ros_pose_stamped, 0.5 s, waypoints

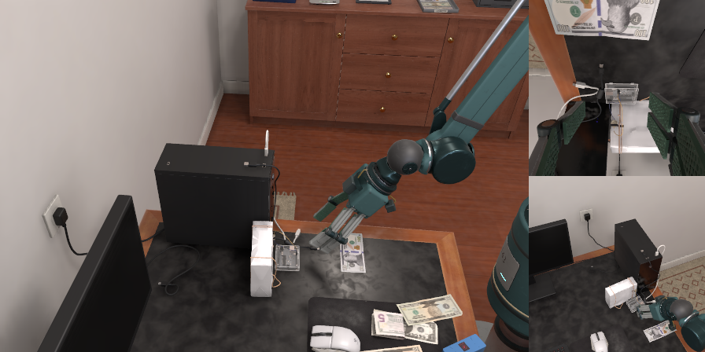R 687 96 116, 59 3 -81, -5 100 0, 100. Camera 735 1076 1065, 9 -78 -62, -99 -11 0
pose: {position: {x: 0.6871, y: 0.0958, z: 0.1158}, orientation: {x: -0.025, y: 0.951, z: 0.009, w: 0.309}}
gripper: {position: 0.1002}

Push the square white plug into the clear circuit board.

pose: {position: {x: 0.7439, y: 0.1104, z: 0.0367}, orientation: {x: -0.029, y: 0.951, z: 0.009, w: 0.309}}
gripper: {position: 0.0912}
